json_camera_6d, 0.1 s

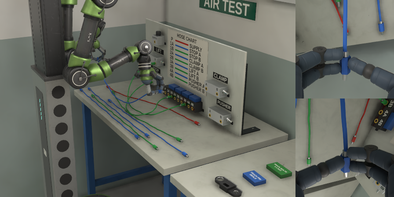R 55 -31 2157, 49 70 52, 46 -72 53, 4, tips 0 -9 127, 12 11 131, -12 12 132. L -301 -233 2703, 26 79 56, -96 27 7, 7, tips 0 13 128, 12 -10 130, -12 -12 130. Base. Camera 1776, -1 -94 -35
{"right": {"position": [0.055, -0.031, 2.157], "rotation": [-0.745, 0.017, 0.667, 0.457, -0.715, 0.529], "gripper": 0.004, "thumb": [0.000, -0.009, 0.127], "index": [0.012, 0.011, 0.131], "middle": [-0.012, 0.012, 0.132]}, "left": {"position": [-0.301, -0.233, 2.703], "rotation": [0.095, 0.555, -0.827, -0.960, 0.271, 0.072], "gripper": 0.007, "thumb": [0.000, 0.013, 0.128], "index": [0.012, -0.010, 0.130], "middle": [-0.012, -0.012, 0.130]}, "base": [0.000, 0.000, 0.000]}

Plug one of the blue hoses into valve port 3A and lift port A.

{"right": {"position": [0.050, -0.045, 2.172], "rotation": [-0.842, 0.102, 0.530, 0.308, -0.716, 0.626], "gripper": 0.000, "thumb": [0.000, 0.003, 0.120], "index": [0.012, 0.001, 0.125], "middle": [-0.012, -0.001, 0.124]}, "left": {"position": [-0.279, -0.240, 2.697], "rotation": [-0.108, 0.530, -0.841, -0.954, 0.183, 0.237], "gripper": 0.003, "thumb": [0.000, 0.011, 0.128], "index": [0.012, -0.009, 0.129], "middle": [-0.012, -0.010, 0.129]}, "base": [0.000, 0.000, 0.000]}
